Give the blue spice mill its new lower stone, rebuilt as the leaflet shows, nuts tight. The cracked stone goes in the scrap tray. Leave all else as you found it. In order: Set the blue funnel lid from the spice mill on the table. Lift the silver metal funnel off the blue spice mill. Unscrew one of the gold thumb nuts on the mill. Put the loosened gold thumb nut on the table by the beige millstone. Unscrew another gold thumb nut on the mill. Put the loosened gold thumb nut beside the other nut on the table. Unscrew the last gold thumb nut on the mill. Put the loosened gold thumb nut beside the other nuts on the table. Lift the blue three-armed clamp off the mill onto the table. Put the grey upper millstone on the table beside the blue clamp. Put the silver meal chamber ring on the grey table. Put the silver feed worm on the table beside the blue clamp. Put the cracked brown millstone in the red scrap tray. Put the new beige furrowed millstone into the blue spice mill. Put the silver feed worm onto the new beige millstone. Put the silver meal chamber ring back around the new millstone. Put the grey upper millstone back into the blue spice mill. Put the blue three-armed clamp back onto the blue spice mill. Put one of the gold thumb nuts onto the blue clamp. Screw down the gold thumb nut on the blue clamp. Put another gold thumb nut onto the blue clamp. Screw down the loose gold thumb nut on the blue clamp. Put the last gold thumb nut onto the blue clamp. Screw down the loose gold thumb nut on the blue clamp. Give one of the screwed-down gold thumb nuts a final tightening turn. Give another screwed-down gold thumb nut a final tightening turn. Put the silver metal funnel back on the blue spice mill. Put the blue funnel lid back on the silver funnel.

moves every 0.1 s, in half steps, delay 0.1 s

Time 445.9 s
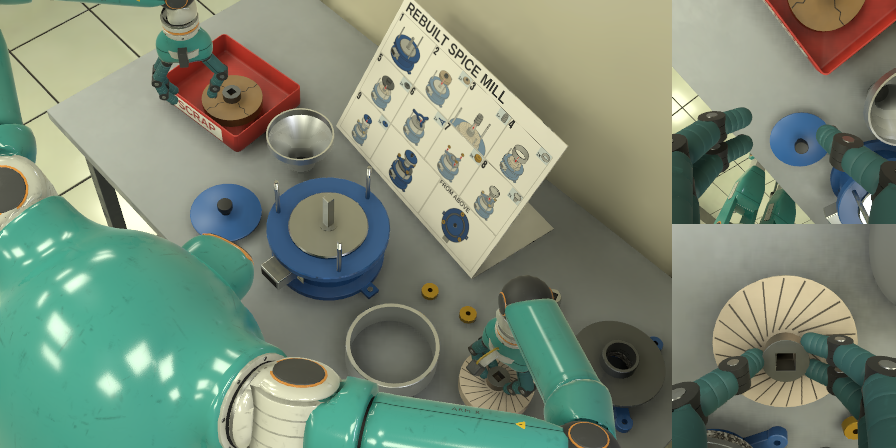C555 R564827411500600500436500577027t500477645i512521646m488522647e566738342 L439789526500600500600500508049t500534645i512468647m488468646e369713504

R449428551
R439434562500498500500
R437436561500498500500e508490563
R437436563500498500500e505488570
R437438563500498500500e502490576
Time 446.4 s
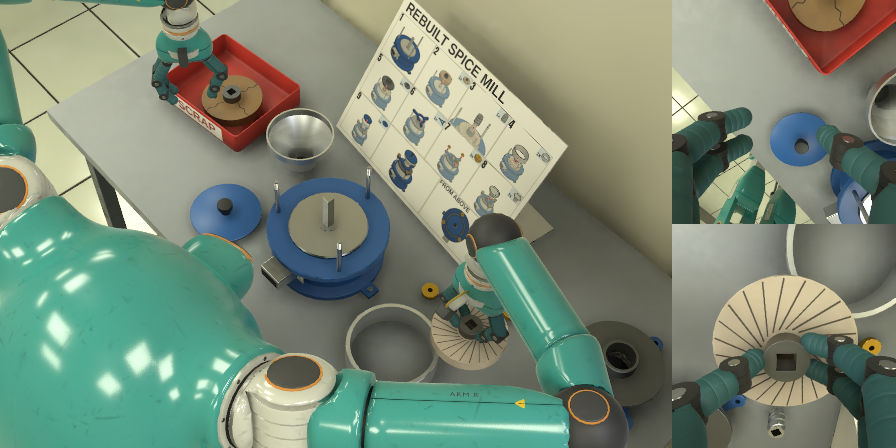C555 R550806425500600500435500576026t500478645i512520646m488522647e567735352 L439789526500600500600500508049t500534645i512468647m488468646e369713504

R437436565500496500500e497486579
R437440561e494486582
R437436563e488480581 L500500500
R437438563502498500500e482480582
R435438565502496500500e476476583
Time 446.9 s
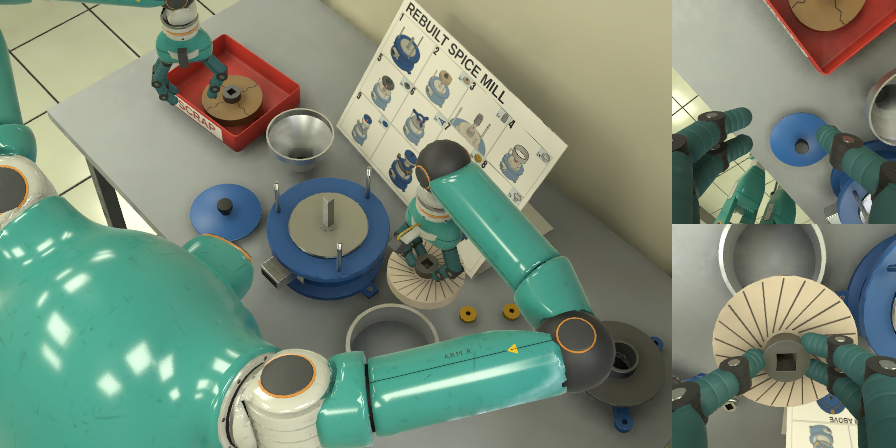C555 R533789442500600499433501575026t500478645i512520646m488522647e566731375 L439790526500600500600500508049t500534645i512468647m488468646e369713504

R435446565e469476586
R432458568500498500500e463480589
R427468573500498500500e454486591
R425486573500498500500e448494588
R425500573502496500500e446500581
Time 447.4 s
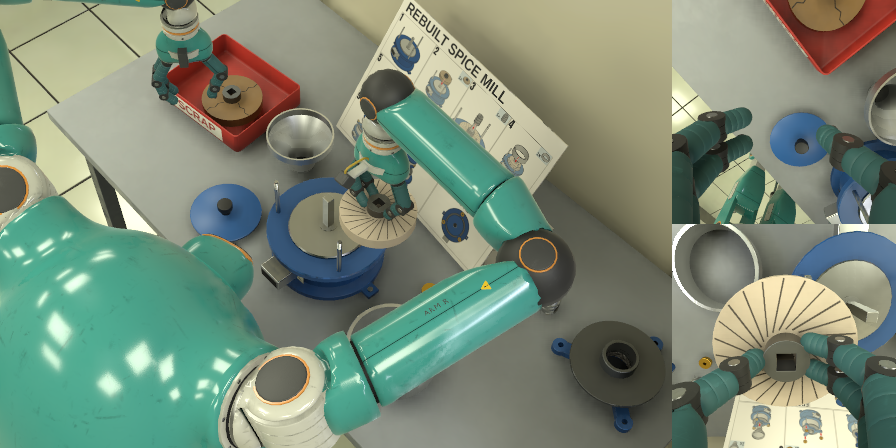C555 R514777461500600500432500573026t500478645i512520646m488522647e556726399 L439789526500600500600500508049t500534645i512468647m488468646e369713504

R430520568e445510575
R442534558e451518562
R467542534e473522535
R488544510e494524511
R500528500e502514500
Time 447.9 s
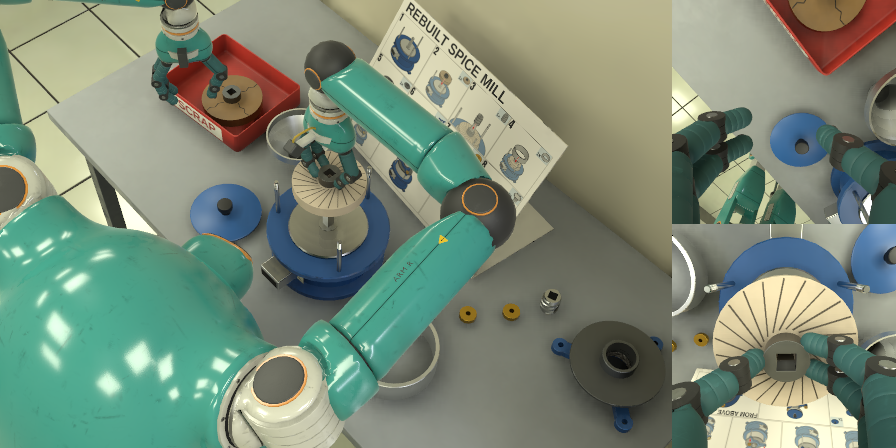C555 R497784477500600500430500572026t500478645i512520646m488522647e543730418 L439790526500600500600500508049t500534645i512468647m488468646e369713504

Rm500474489e502504498
hold
R500494500500498500500
hold
hold
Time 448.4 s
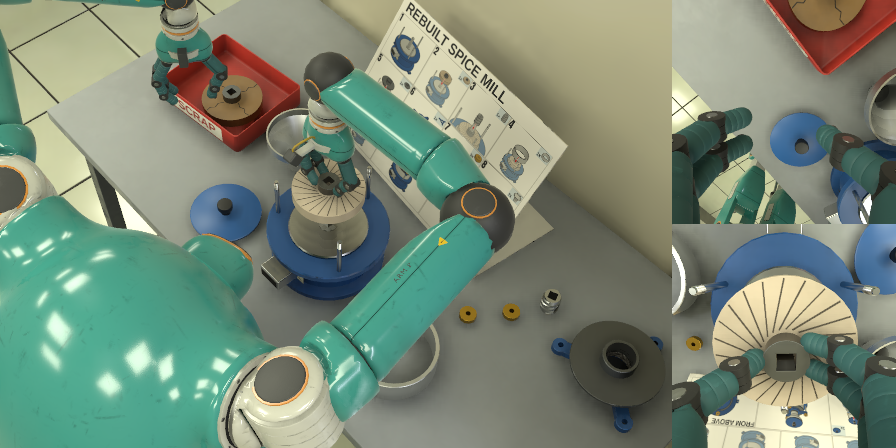C555 R497788477500600500430500571026t500478645i512520646m488522647e543732418 L439789526500600500600500508049t500534645i512468647m488468646e369713504

R498498498
R498500498500504500500
R501504496500506500500
R501506496
R500506498
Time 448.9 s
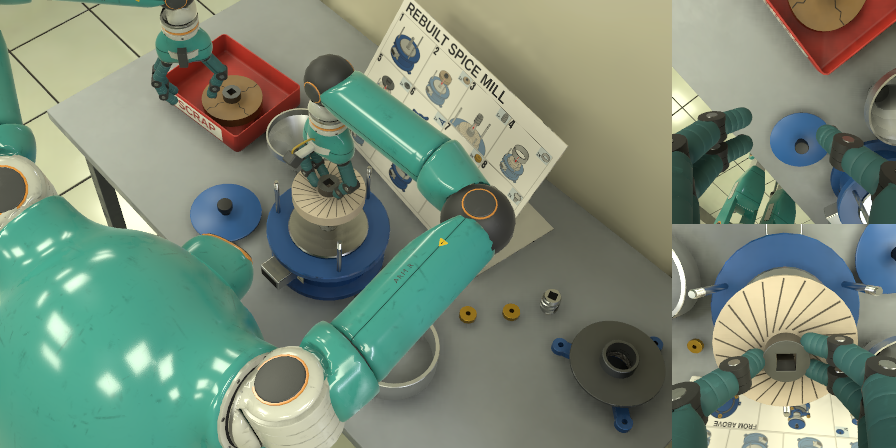C555 R497789477500600500432500573026t500478645i512520646m488522647e543732418 L439789526500600500600500508049t500534645i512468647m488468646e369713504

R498506500
R498508500
R500510500
R500508500
R500506498
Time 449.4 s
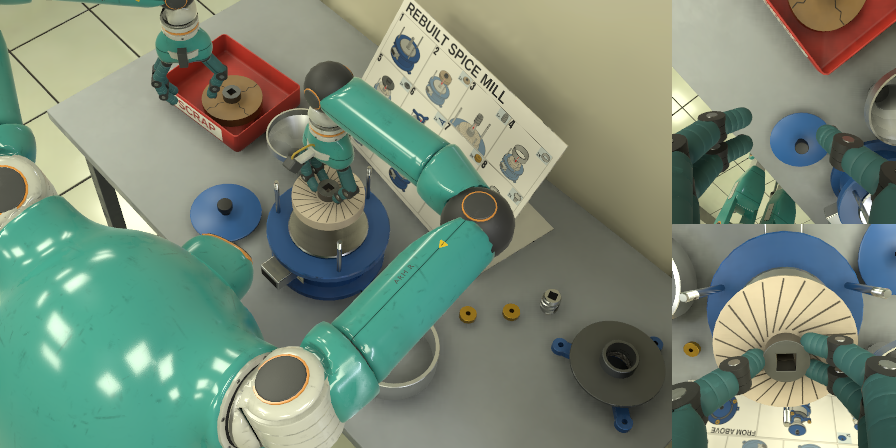C555 R497792477500600500432500573026t500478645i512520646m488522647e544734418 L439789526500600500600500508049t500534645i512468647m488468646e369713504

R500506498
R500506500
R500508500
R500508498
R500506498
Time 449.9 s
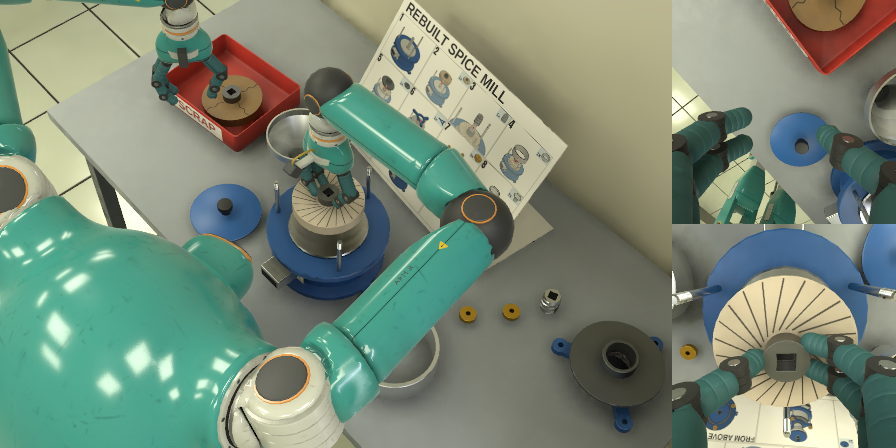C555 R497795477500600500432500573026t500478645i512520646m488522647e544736418 L439789526500600500600500508049t500534645i512468647m488468646e369713504

R500506500
R500508500
R500508498
R500506498
R500506500
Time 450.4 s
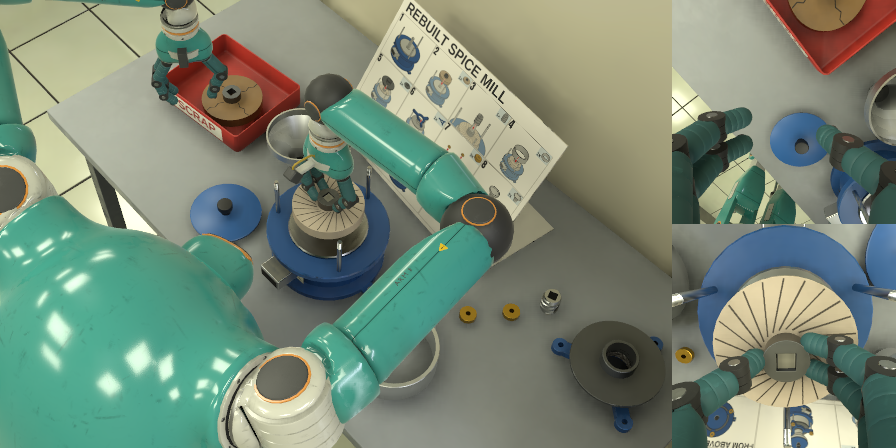C555 R497798477500600500432500573026t500478645i512520646m488522647e544738418 L439789526500600500600500508049t500534645i512468647m488468646e369713504

R500506500
R500506498
R500508498
R500508500
R500508500
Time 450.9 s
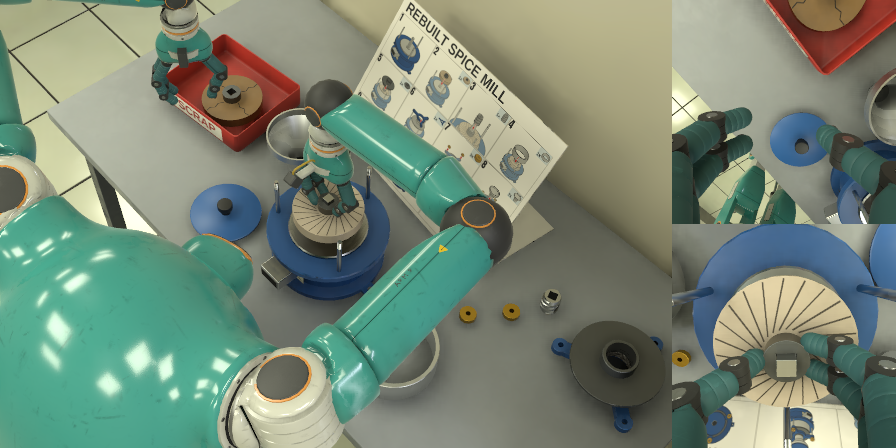C555 R497801477500600500432500573026t500478645i512520646m488522647e544739418 L439789526500600500600500508049t500534645i512468647m488468646e369713504

R500506498e500498500
R498506498e500498500
R500506500e500502500
R500508500e500504500
R500506498e500504500
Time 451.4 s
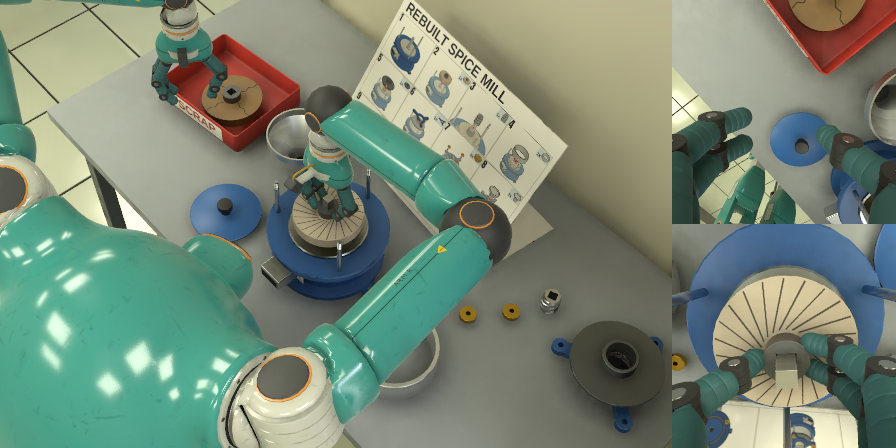C555 R497805477500600500432500573026t500478645i512520646m488522647e544740418 L439789526500600500600500508049t500534645i512468647m488468646e369713504

R500506498e500504500
R500508500e500504500
R500508500i500479492m500473488e500504500
R500506498e500504500
R498506498e500502500
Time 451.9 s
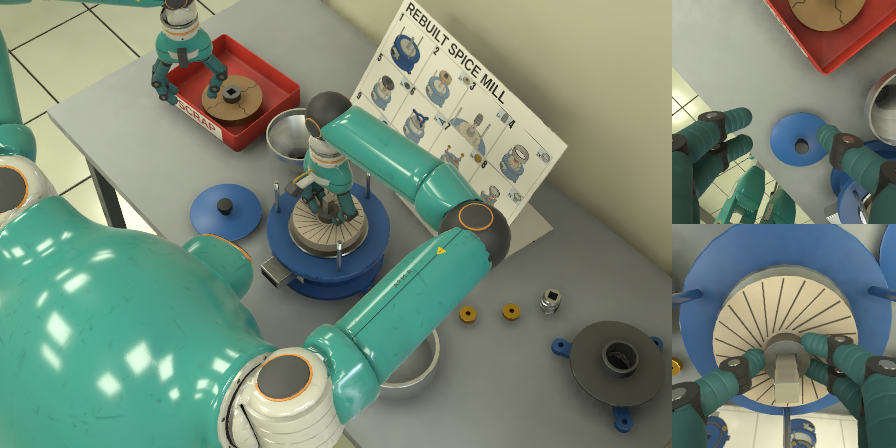C555 R497807477500600500432500573026t500478645i512520646m488522647e544742418 L439789526500600500600500508049t500534645i512468647m488468646e369713504

hold
hold
R500500500
hold
R500496500
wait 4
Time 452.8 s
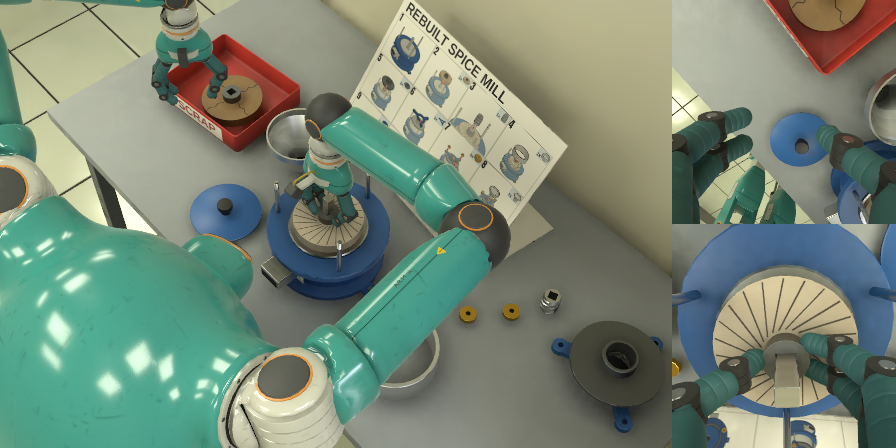C555 R497808477500600500432500573026t500478645i512520646m488522646e544742418 L439789526500600500600500508049t500534645i512468647m488468646e369713504

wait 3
Rt500527487i500481493m500475489
R500500500t500514495i500490497m500487496
Rt500499500i500500501m500500501
Rt500498500i500502500m500502500
Rt500498500i500503500m500503500
Rt500497499i500504499m500504499
Rt500492500i500510500m500509500
Rt500491501
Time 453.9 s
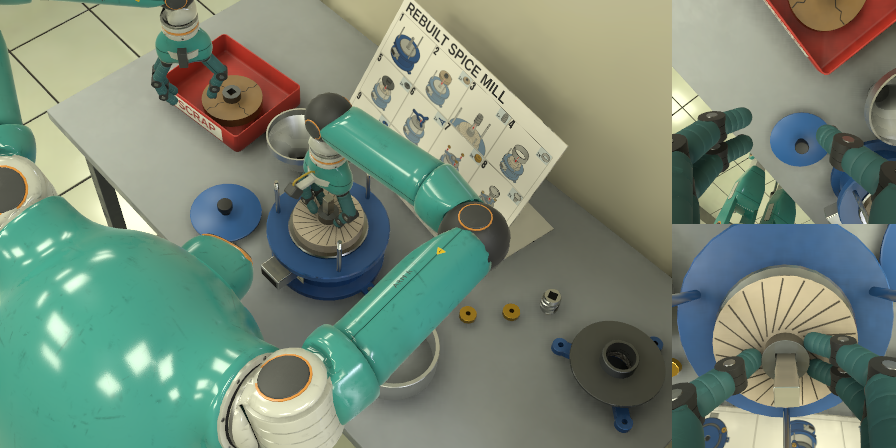C555 R497808477500600500432500573033t500474645i512523647m488525647e544742418 L439789526500600500600500508049t500534645i512468647m488468646e369713504

Rt500494501m500505500
Rm500502500
hold
R500488500
R500468498
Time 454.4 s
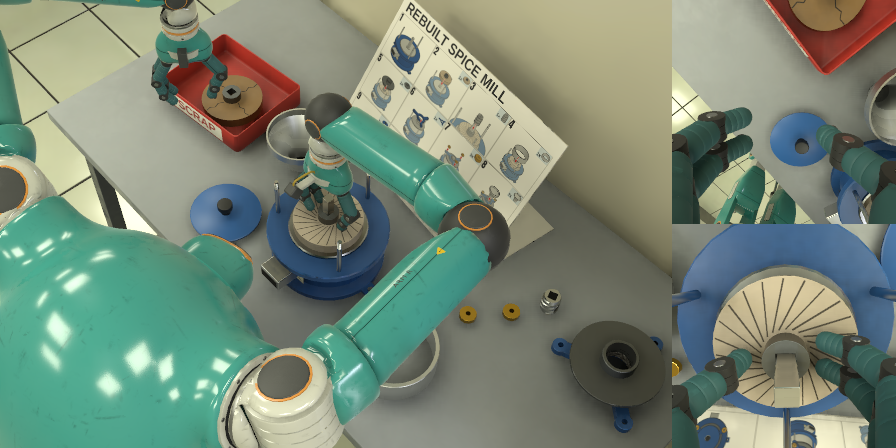C555 R497808477500600500432500573048t500467645i512532647m488532647e544742418 L439789526500600500600500508049t500534645i512468647m488468646e369713504

R500444500
R500424500
R519422496500508500500
R550434485500518500500
R576462476498528500500
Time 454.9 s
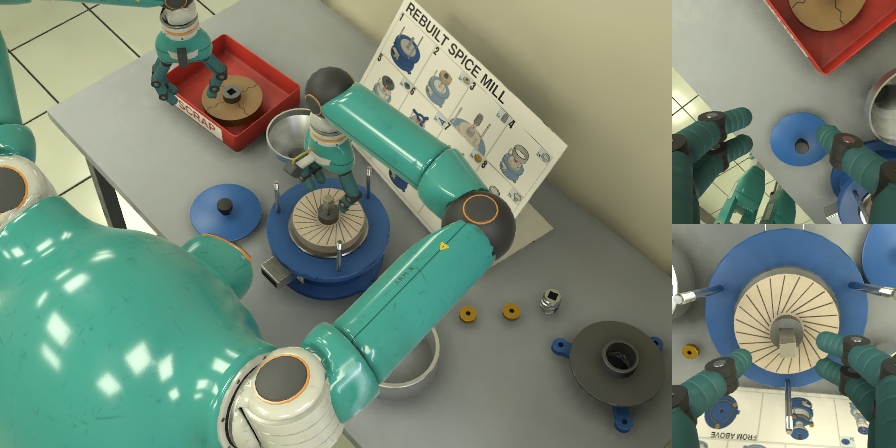C555 R498792476500600501433500575049t500467645i512532647m488532647e545734417 L439789526500600500600500508049t500534645i512468647m488468646e369713504

R593492473500534500500e544490443
R599510470500536500500e544498439
R599512470500536500500e540504439
R597516472498536500500e533506443
R599516472500536500500
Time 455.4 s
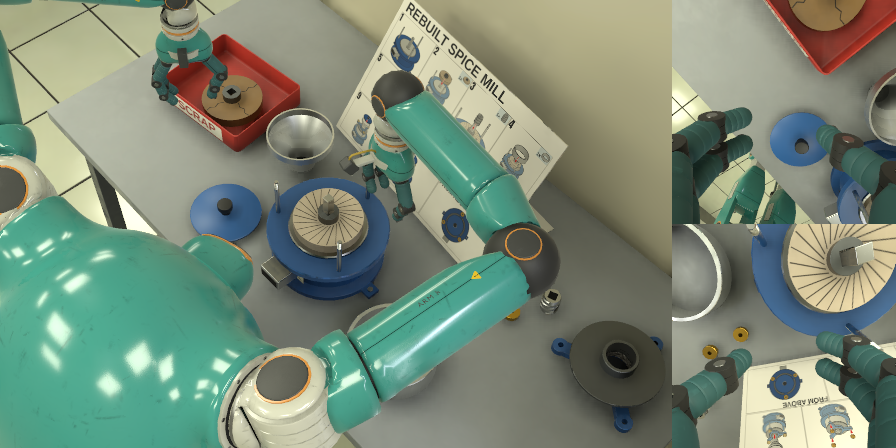C555 R523789469500600500459500591049t500467645i512532647m488532647e556732401 L439789526500600500600500508049t500534645i512468647m488468646e369713504

R597522470500536500500
R595526470500534500500
R597532472500536500500
R595536473498536498500
R595538472498534498500e512510468
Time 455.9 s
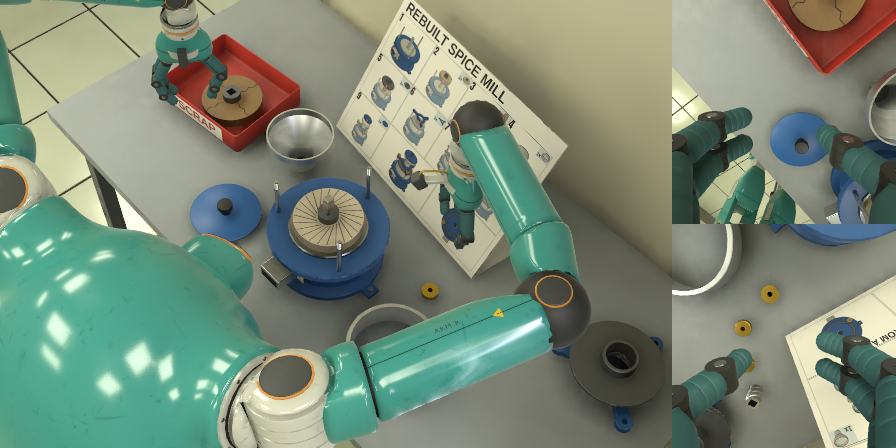C555 R550796461499600500493499600049t500467645i512532647m488532647e563736387 L439789526500600500600500508049t500534645i512468647m488468646e369713504

R593540473500534500500e510512471
R593542473500534500500e507518475
R593540473500534498500e506518481
R589546472500532498500e504522489
R587550474500532498500
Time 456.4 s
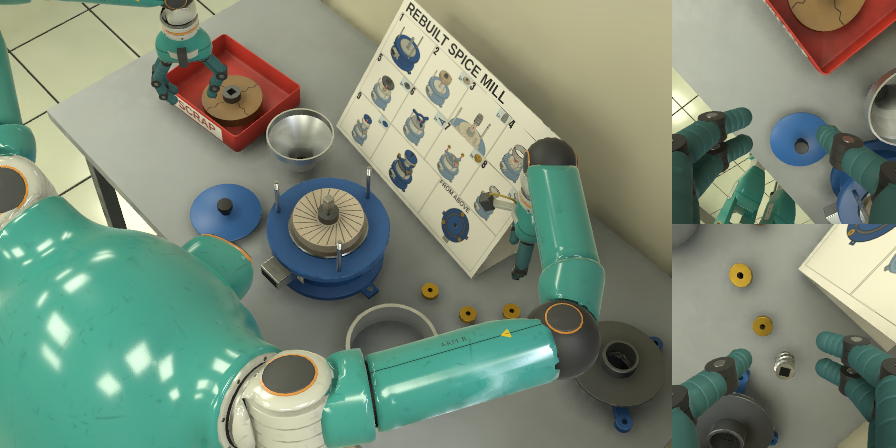C555 R576807453499600500526500597049t500467645i512532647m488532647e566740380 L439789526500600500600500508049t500534645i512468647m488468646e369713504

R565548482500524498500
R534552490500512500500
R513536496500504498500
R504514499
hold
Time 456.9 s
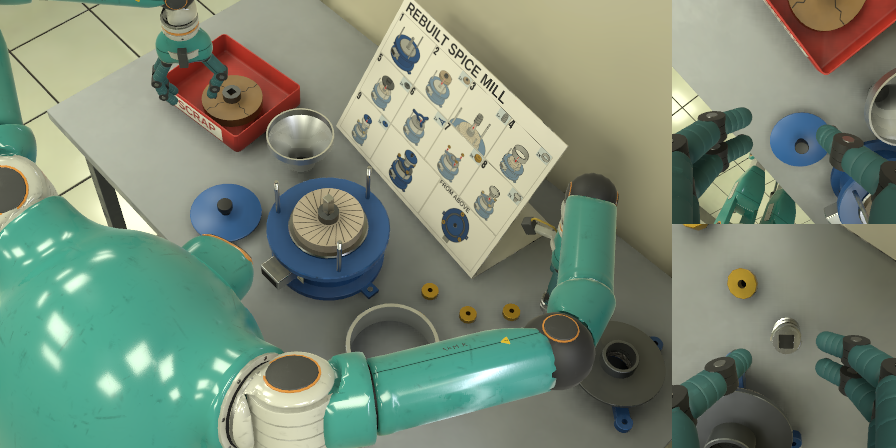C555 R591820449500600500543500590049t500467645i512532647m488532647e566747380 L439789526500600500600500508049t500534645i512468647m488468646e369713504

R498500500500500500500
Rt500501500i500499500m500499500
R486498499t500504500i500497500m500497500
R466492497t500514497i500489498m500489498
R448486496t500505499i500496499m500496499
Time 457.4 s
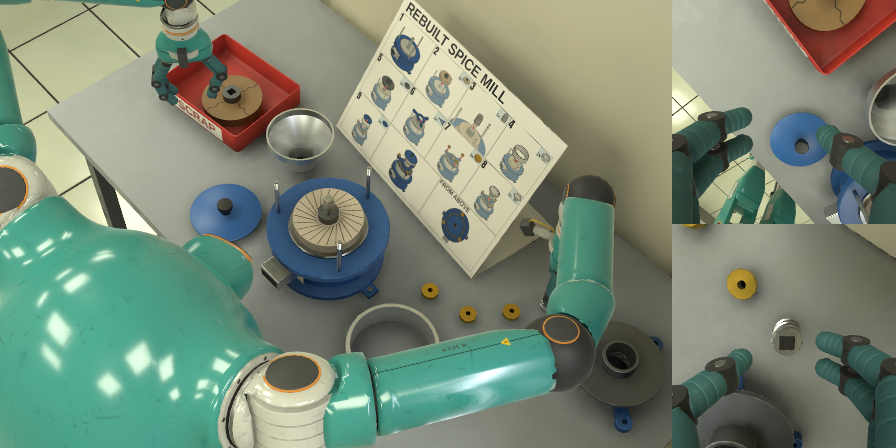C555 R590820449500600500543500590047t500467645i512532647m488532647e566747379 L439789526500600500600500508049t500534645i512468647m488468646e369713504

R434482495t500515496i500488497m500488497
R443494497t500495502i500503501m500503501
R462512497
R480518498t500491502
hold
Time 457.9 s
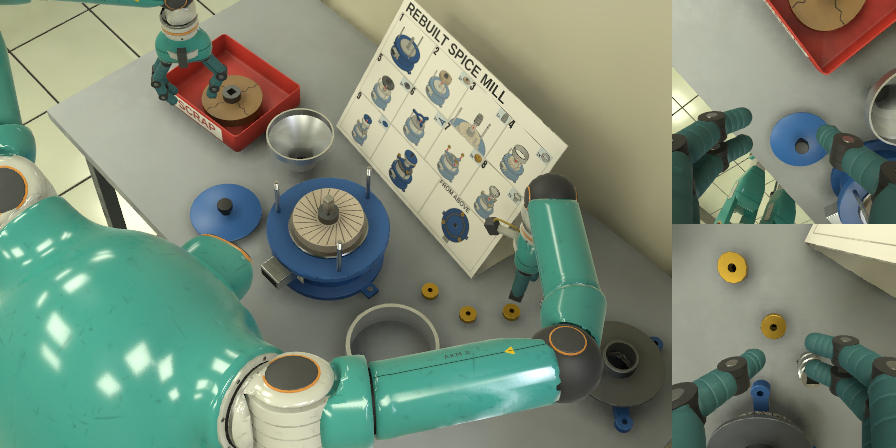C555 R576819448501600500543500590034t500475645i512525646m488525646e567745375 L439789526500600500600500508049t500534645i512468647m488468646e369713504

hold
hold
R498500500
R491500496
R485500493e501490494
R489500494
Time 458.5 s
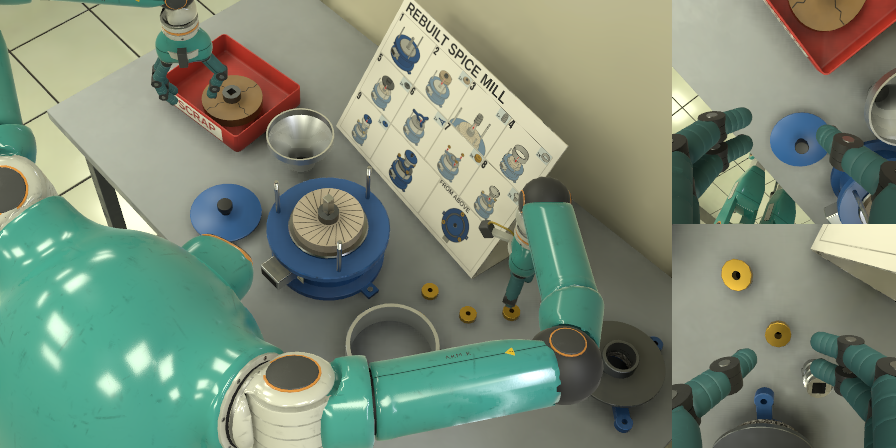C555 R574820448500600500543500590041t500470645i512528646m488528647e567745374 L439789526500600500600500508049t500534645i512468647m488468646e369713504

hold
R500502500500500502500
hold
R500500500
R504498501
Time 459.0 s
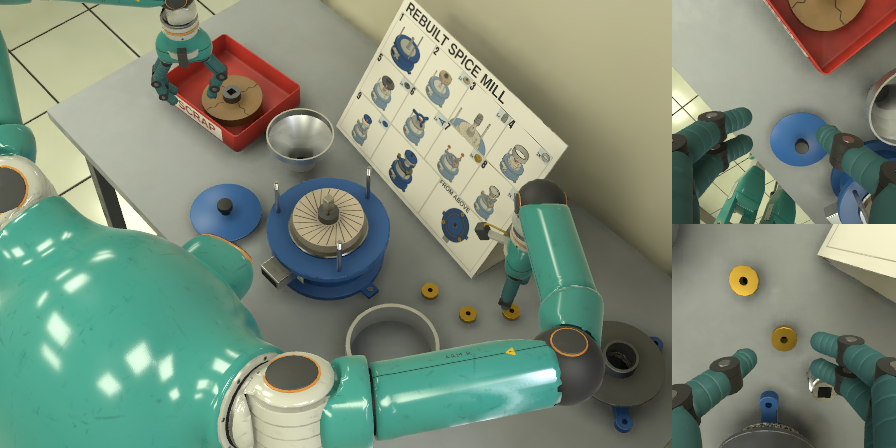C555 R573820447500600500543500590041t500470645i512528646m488528647e567744374 L439789526500600500600500508049t500534645i512468647m488468646e369713504

R524494503
R548490505
R568486509
R575488510
R558504507
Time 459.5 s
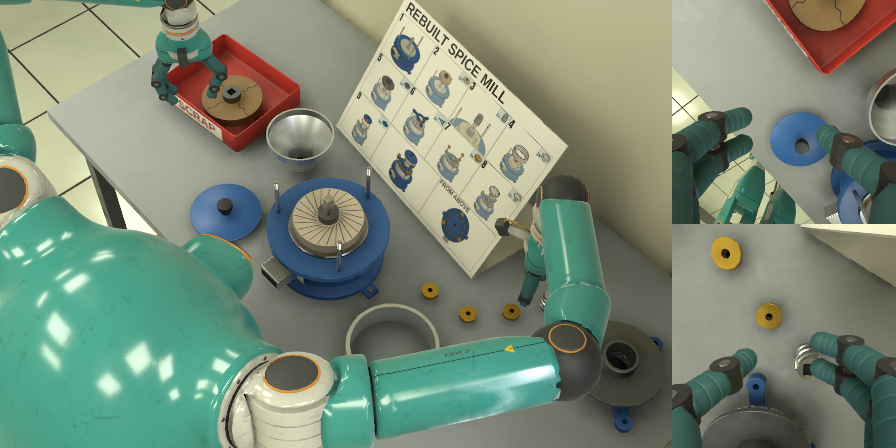C555 R582818448499600500543500590041t500470645i512528646m488528647e567745376 L439789526500600500600500508049t500534645i512468647m488468646e369713504

R534518503500500498500
R516516501
hold
hold
hold
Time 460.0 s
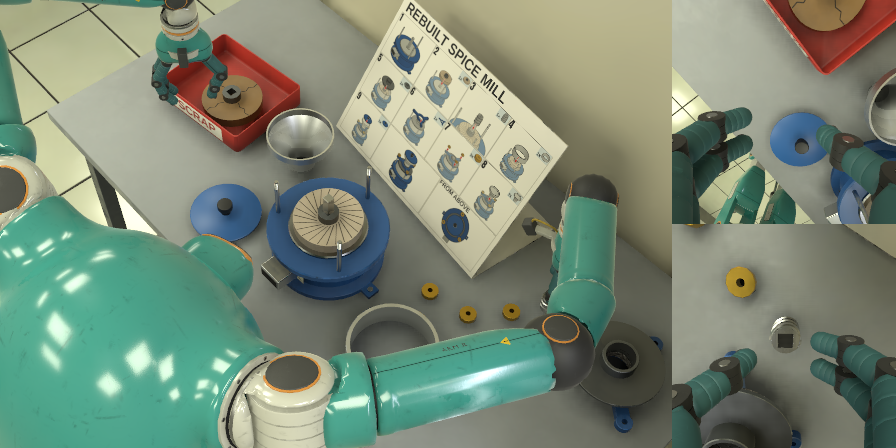C555 R591820449500600500543500590041t500470645i512528646m488528647e566747380 L439789526500600500600500508049t500534645i512468647m488468646e369713504

R500520500
R500540500500502500500
R500546500
R500536500
R500528500
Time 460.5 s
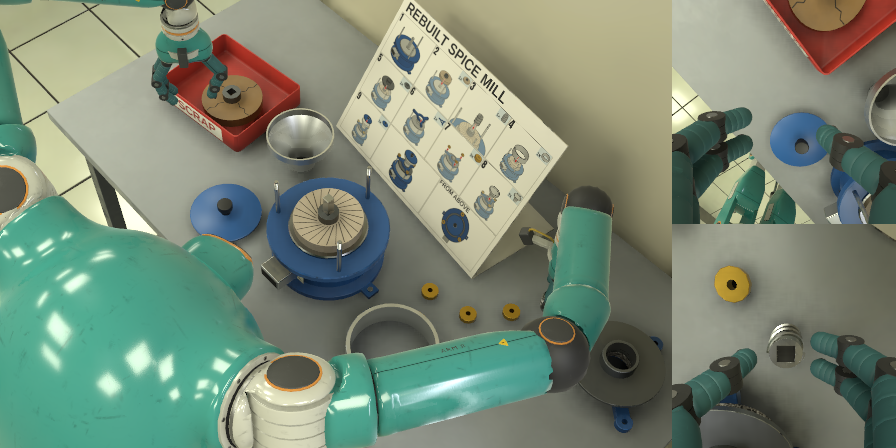C555 R591828449500600500544500590041t500470645i512528646m488528647e565751381 L439789526500600500600500508049t500534645i512468647m488468646e369713504

R500522500
R500512500
R500504500
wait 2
Rt500504500i500496500m500496500
Ri500495500m500495500
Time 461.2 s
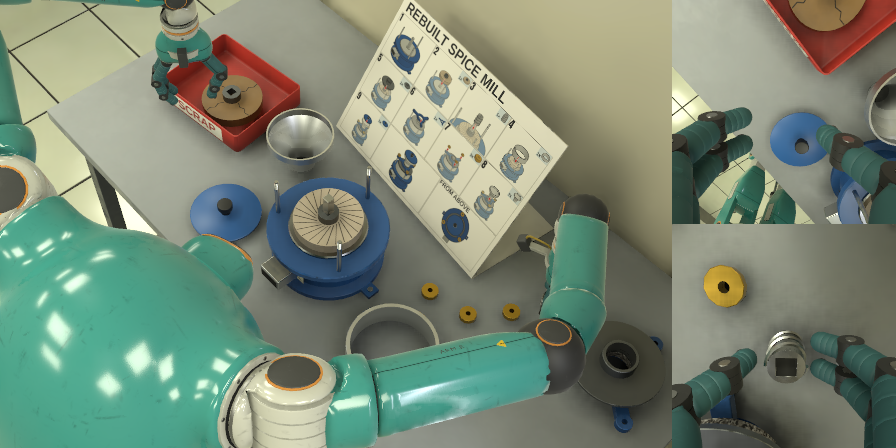C555 R591831449500600500544500590041t500470645i512528646m488528647e565753382 L439789526500600500600500508049t500534645i512468647m488468646e369713504

Rt500505500
Rt500504500i500495500m500495500
Rt500504500i500495500m500495500
Rt500504500i500495500m500495500
Rt500504500i500495500m500495500
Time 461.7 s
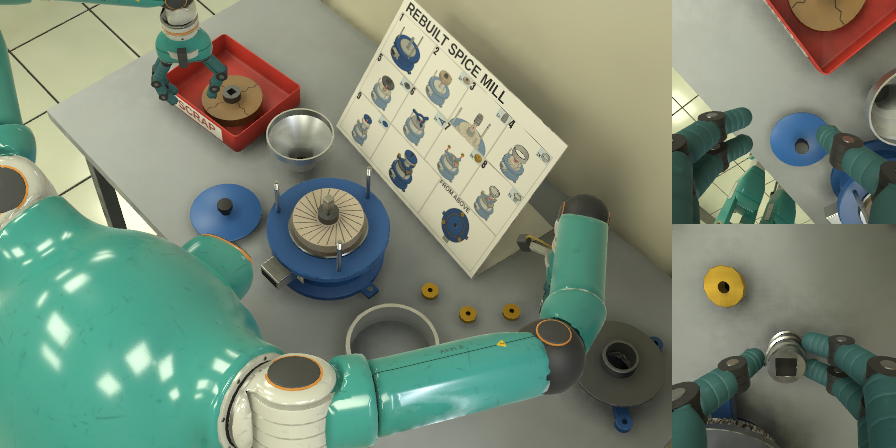C555 R591831449500600500544500590027t500477645i512521646m488521647e565753382 L439789526500600500600500508049t500534645i512468647m488468646e369713504

Rt500504500i500495500m500495500
Rt500504500i500495500m500498500
Rt500500501i500499500m500499500
Rt500506498i500496498m500495498
Rt500512495i500492496m500490496
R500498500t500514494i500490496m500489496
R500488500t500514495i500490497m500489497
R498476502t500513495
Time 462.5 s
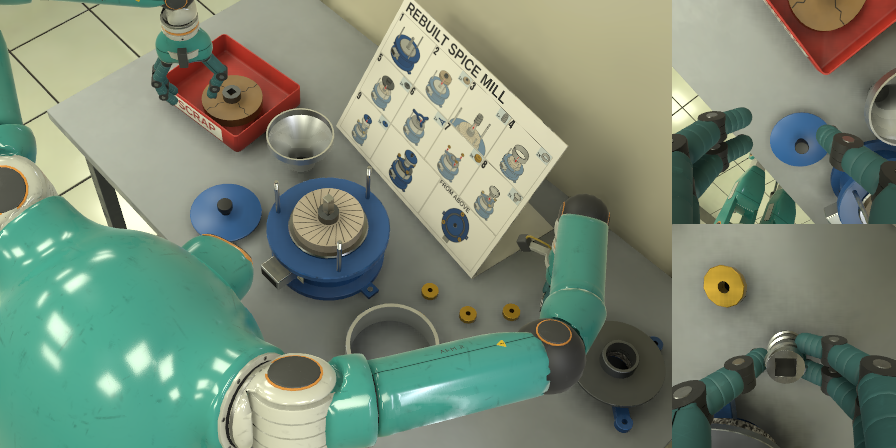C555 R591832449500600500544500590019t500481645i512516646m488517646e565753382 L439789526500600500600500508049t500534645i512468647m488468646e369713504

R491456502500498500500m500489496e503470494
R483438505500494500500t500513495i500489496m500488496
R461430513500484500500t500515494i500488496m500487495
R435436518500476500500
R424440524500472500500
